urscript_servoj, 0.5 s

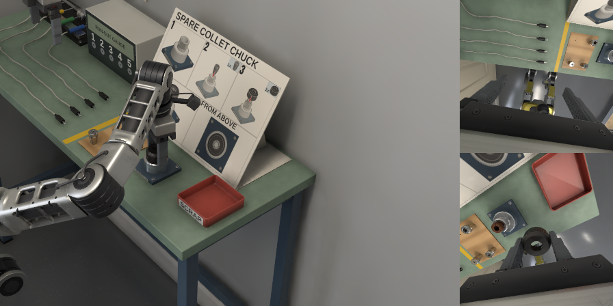R joints 131 47 -105 84 -64 108 -133, 445 -277 124, 1 0 -100, -18 -98 0, 49. L joints 160 14 -132 66 -25 109 -144, 382 129 266, 0 0 -100, 0 -100 0, 110. Torso joints 221. Base. Camera -258 -1436 1221, 48 61 -63, 81 -59 5
servoj([2.2806, 0.8216, -1.8252, 1.4597, -1.1245, 1.8876, -2.3146]) # right
rq_move(140) # right
servoj([2.7945, 0.2459, -2.2990, 1.1504, -0.4438, 1.8971, -2.5066]) # left
rq_move(0) # left
set_torso([0.221])
set_base([0.000, 0.000, 0.0000])

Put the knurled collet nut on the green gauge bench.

servoj([2.1646, 1.0164, -1.8650, 1.7068, -1.2409, 1.7431, -2.2911]) # right
rq_move(164) # right
servoj([2.7959, 0.2471, -2.2992, 1.1535, -0.4443, 1.8955, -2.5059]) # left
